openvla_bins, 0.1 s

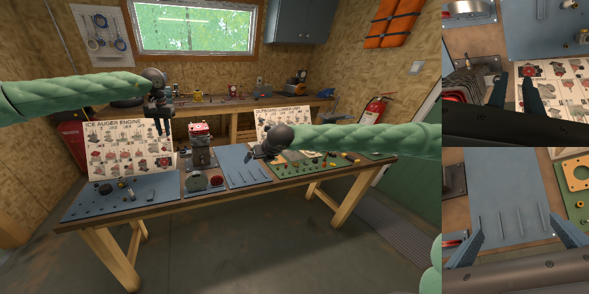R 170 56 683, -14 43 89, 97 -13 22, 106. L -249 -63 647, 0 87 50, -100 -4 7, 24. Base. Camera 518, 0 -86 -50

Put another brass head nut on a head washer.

128 128 128 128 128 128 245 121 136 124 128 116 121 55 128 128 128
